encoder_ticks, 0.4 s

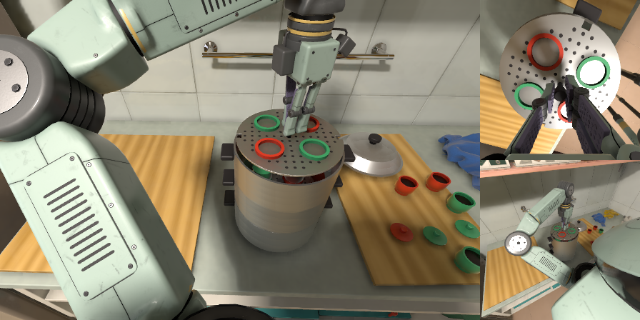R joints -41 120 62 103 52 106 0, 586 -150 315, 0 0 -100, -97 -24 0, 16. Torso joints 605. Base. Camera 238 -10 559, 72 -9 -69, -12 -99 0
1586,3418,2754,3222,2644,3255,2048,16,605,0,0,2048

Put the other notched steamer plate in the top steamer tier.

1581,3398,2773,3259,2663,3227,2039,0,605,0,0,2048
